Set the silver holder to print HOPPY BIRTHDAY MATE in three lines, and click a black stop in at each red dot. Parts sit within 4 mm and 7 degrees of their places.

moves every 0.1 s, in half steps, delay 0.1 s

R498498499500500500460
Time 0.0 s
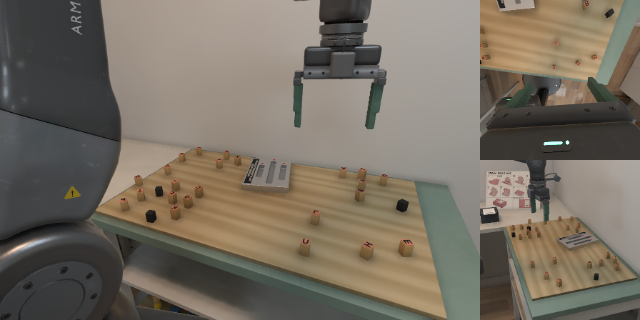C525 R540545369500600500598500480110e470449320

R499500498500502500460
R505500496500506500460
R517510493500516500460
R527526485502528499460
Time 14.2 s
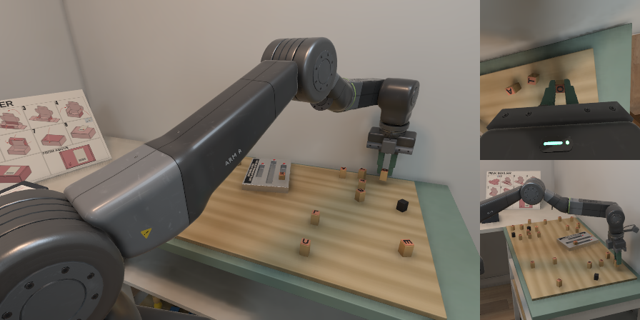C525 R602600431507599512584500446017e524520372

R415458509500488500500
R381472516499484498500
R364488519500480500500
R355498519500480500500
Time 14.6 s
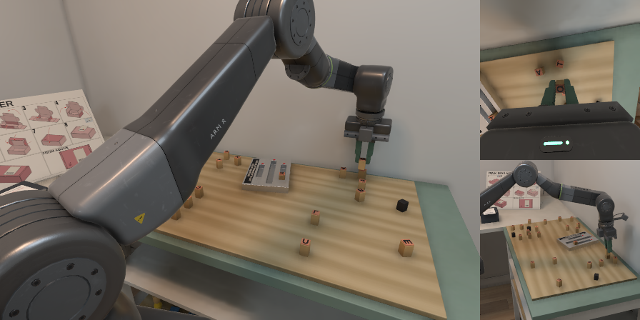C525 R583593434507599513589500454017e514503372

R357498519500480500500
R357498519498480501500
R364498519499480502500
R378500517501482502500
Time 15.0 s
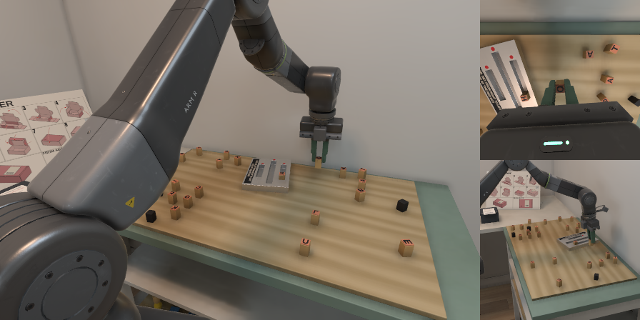C525 R552593438505599513595499468017e497488372

R397502513500486500500
R423508509500490500500
R447510506501492502500
R470510503
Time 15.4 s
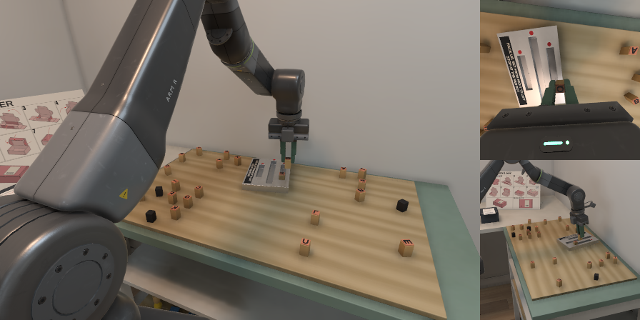C525 R532594441504599514597500478017e485482373

R485506500500498500500
hold
R498498499
hold
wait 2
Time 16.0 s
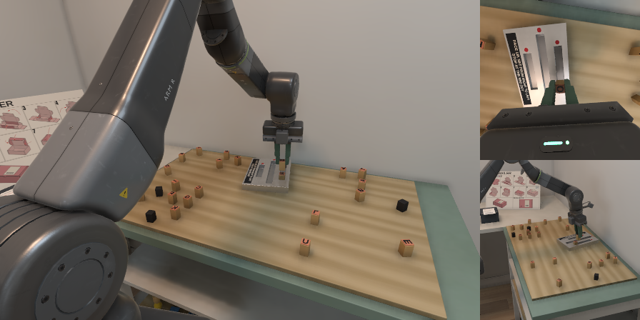C525 R529595442503599514598500479017e484482373

hold
R501500498
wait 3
R498506501
R498514501
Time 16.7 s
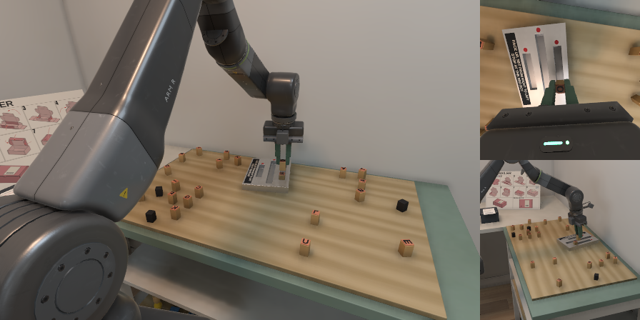C525 R530596442503599514598500479017e484482373

R498522501
R499524498
R499522496
R499520496
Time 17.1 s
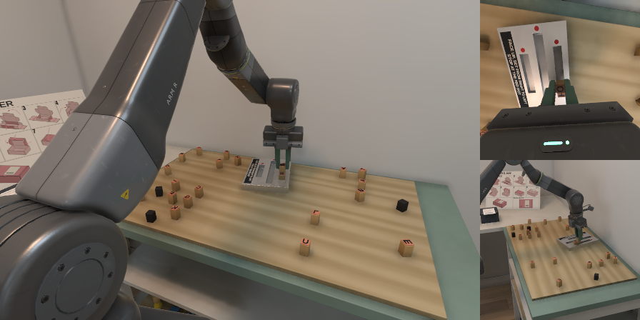C525 R530600442503599513598500479017e485484375

R498518494
R498514494
hold
R499500496
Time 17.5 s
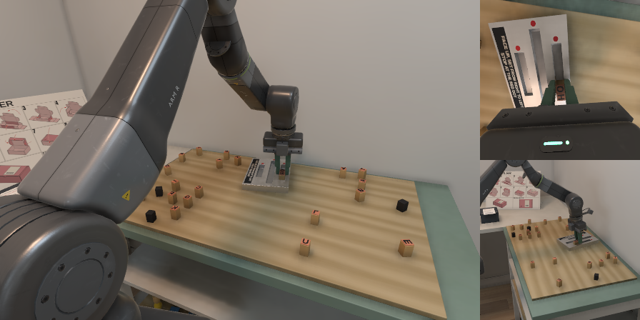C525 R530604441503599514598500479017e485486377

hold
hold
R499500496500500500510
R499500496500500500508
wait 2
